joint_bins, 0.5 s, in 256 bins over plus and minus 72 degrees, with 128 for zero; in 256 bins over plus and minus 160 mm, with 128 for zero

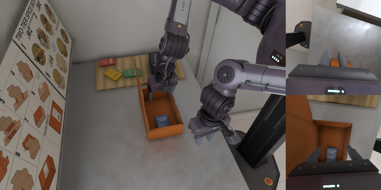R joints 118 34 -127 101 -74 15 66, 489 -226 983, -1 -15 -99, -100 8 0, 87. L joints 123 15 -121 98 -65 28 76, 478 50 1033, 0 0 -100, 100 -9 0, 30. Torso joints 756. Base. Camera 774 286 1653, -24 -61 -75, -91 42 -5

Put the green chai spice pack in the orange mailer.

147 165 109 139 128 119 70 203 128 128 128 128 128 128 128 70 127 128 128 128
